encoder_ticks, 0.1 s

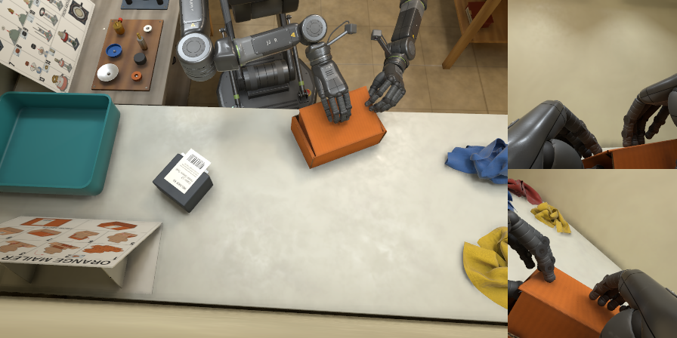R joints 94 11 -87 105 29 -85 89, 544 88 867, 29 14 -95, 95 10 31, 69, tips 18 5 125, 21 90 126, 4 89 125, -12 90 121, -27 88 109. L joints 28 55 -30 111 15 4 75, 553 172 873, 48 -78 -39, -67 -5 -74, 11, tips 11 -28 124, 18 -51 124, 1 -57 126, -13 -59 120, -27 -52 109. Torso joints 168. Base. Camera 1016 -222 1709, -38 4 -93, 21 98 -4
3117,2177,1063,3243,2383,1081,3060,69,18,5,125,21,90,126,4,89,125,-12,90,121,-27,88,109,2362,2671,1711,3313,2216,2098,2897,11,11,-28,124,18,-51,124,1,-57,126,-13,-59,120,-27,-52,109,168,0,0,2048

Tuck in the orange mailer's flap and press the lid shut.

3117,2177,1063,3243,2383,1080,3060,67,17,7,124,21,90,126,4,90,125,-12,90,121,-28,92,108,2340,2700,1727,3305,2228,2129,2905,31,15,-18,124,18,-70,124,1,-72,125,-13,-70,120,-28,-68,109,168,0,0,2048
